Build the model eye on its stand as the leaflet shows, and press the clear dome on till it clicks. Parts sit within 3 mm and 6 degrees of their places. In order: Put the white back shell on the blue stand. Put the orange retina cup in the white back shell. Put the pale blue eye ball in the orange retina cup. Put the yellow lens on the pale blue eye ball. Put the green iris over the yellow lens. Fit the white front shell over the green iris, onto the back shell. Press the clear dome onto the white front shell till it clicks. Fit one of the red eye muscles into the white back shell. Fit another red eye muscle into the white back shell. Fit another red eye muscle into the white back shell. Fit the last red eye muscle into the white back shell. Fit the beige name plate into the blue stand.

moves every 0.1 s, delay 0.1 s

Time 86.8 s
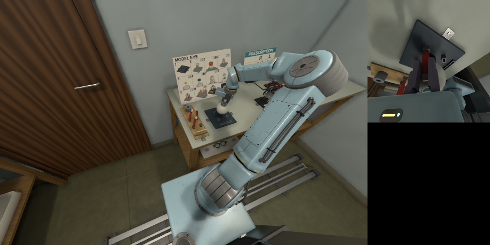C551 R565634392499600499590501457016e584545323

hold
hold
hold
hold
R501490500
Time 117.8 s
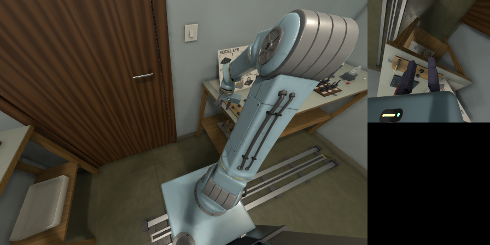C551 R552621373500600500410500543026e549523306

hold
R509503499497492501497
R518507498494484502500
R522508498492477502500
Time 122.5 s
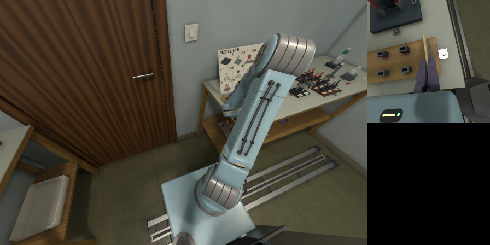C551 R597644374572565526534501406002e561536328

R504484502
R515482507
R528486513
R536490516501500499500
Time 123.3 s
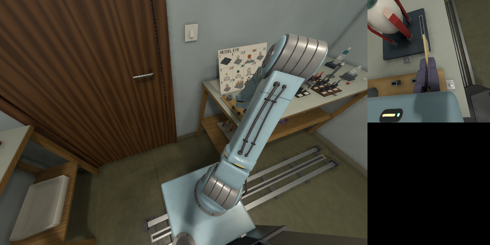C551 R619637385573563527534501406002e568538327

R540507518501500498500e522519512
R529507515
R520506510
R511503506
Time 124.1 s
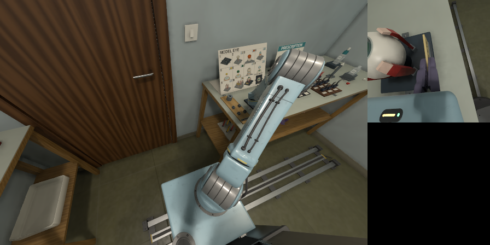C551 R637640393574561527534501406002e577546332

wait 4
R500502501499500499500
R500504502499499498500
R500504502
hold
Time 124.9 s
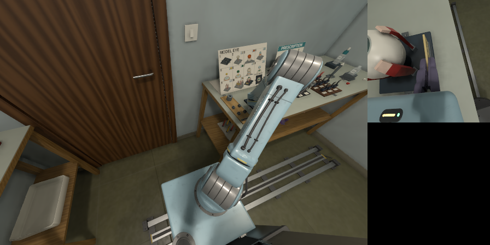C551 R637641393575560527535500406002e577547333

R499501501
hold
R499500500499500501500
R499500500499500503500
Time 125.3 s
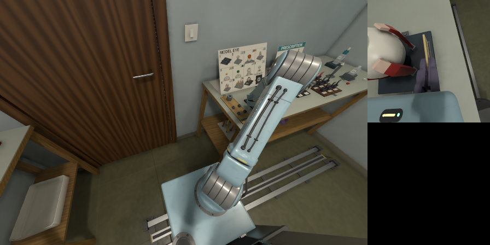C551 R636642393575560527534499406002e576547333

R499501500499500503500
R500503500499500503500
R501504500
R501504500
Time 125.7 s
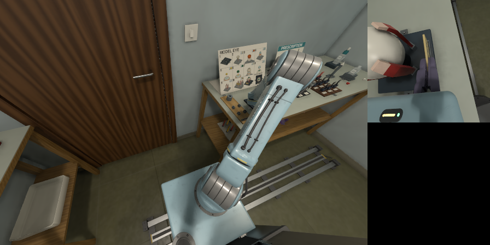C551 R636643393572564526534499406002e577547333

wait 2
R500500500
hold
R500500500500500500510
R500500500500500500508
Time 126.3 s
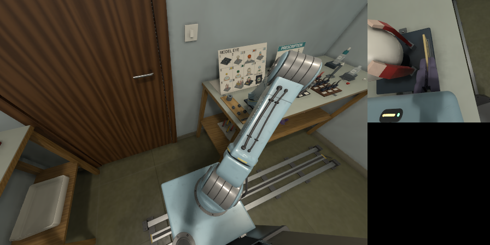C551 R636643393572564526534499406002e577548333

hold
hold
hold
hold
R500489499
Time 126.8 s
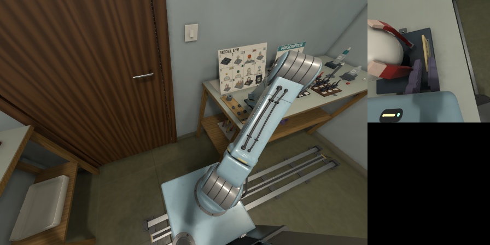C551 R636643393572564526534499406014e577548333

R501476498
R502462495
R503455491500500500540e488476474
R505450487500500500540
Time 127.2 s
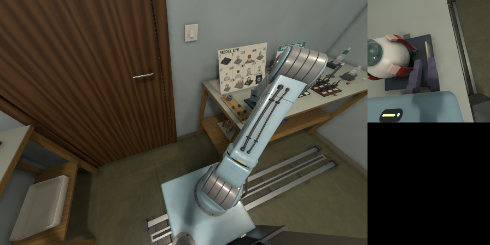C551 R637631392572564526534499406014e573540325

R506451484500500501540
R505461487500500501540
R504473491500500500533
R502485496
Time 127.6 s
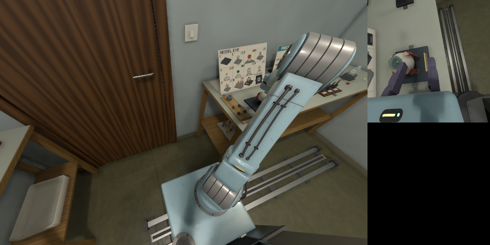C551 R639612386572564527535500406061e568532315

R501493498
hold
R500500500
hold
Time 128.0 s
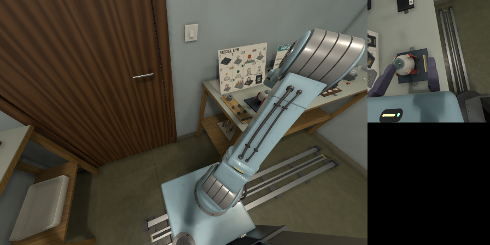C551 R640610385572564527535500406072e567531314

hold
hold
hold
hold
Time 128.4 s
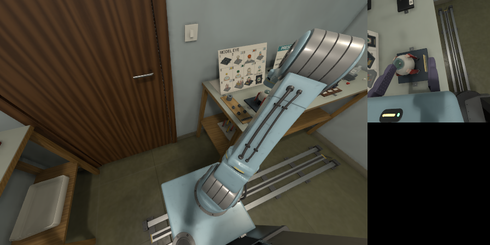C551 R640610385572564526535500406072e567531314

hold
hold
hold
hold
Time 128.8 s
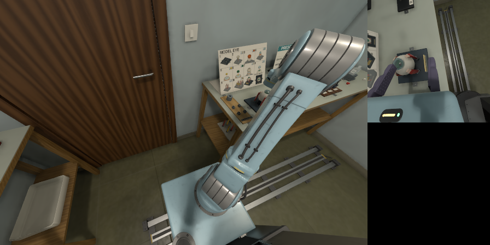C551 R640610385572564526535500406072e567531314

done
